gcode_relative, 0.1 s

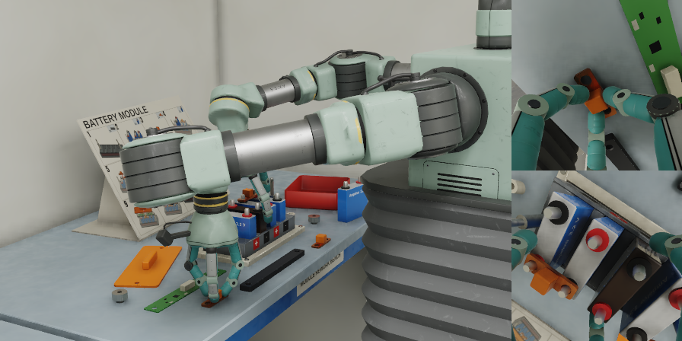R 564 -45 945, 5 -32 -95, -14 94 -32, 116, tips 0 -70 146, 56 32 147, -56 32 147. L 421 242 880, -1 0 -100, 99 14 -1, 17, tips 0 16 146, 15 -9 146, -15 -9 146. Base. Camera -409 1163 1392, 60 -76 -23, -79 -62 -2

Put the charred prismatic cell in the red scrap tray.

T1 G91 G1 X0.0 Y0.0 Z0.0 A0.0 B0.0 C0.0 S91.6
T1 M100 (index) -3.4 -2.1 -0.7
T1 M100 (middle) 3.6 -1.6 -0.8
T2 G91 G1 X0.0 Y0.0 Z0.0 A0.0 B0.0 C0.0 S2.4
